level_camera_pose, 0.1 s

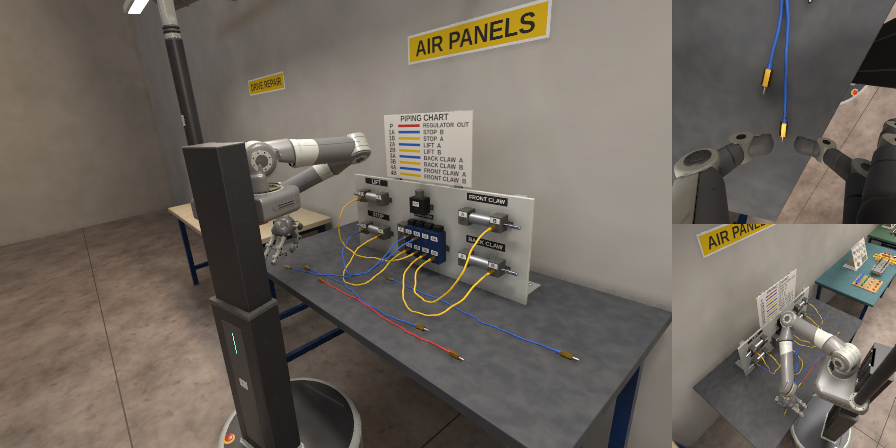R -277 620 1523, 0 100 0, -59 0 -81, 24, tips 0 -25 158, 30 124 157, 0 23 160, -30 125 157. Base. Camera 701, -3 31 95, 100 10 0
R431655631500600500441500419024t500500500i500500500m500500500r500500500 B500500500

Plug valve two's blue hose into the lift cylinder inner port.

R429655631500600499442499418024t500499500
